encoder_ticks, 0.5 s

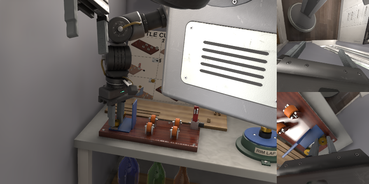R joints 68 24 -93 77 -74 -17 145, 533 -209 907, 0 0 -100, 6 100 0, 26. L joints 123 -13 -124 93 -70 59 -163, 393 45 1222, -42 34 -84, -19 88 44, 110. Torso joints 909. Camera -72 497 1358, 56 -75 -35, -79 -61 5
2825,2324,992,2926,1206,1859,3694,26,3453,1902,640,3100,1254,2723,196,110,909

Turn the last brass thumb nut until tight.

2892,2314,852,2948,1292,1933,2959,41,3453,1901,640,3100,1254,2724,196,110,909
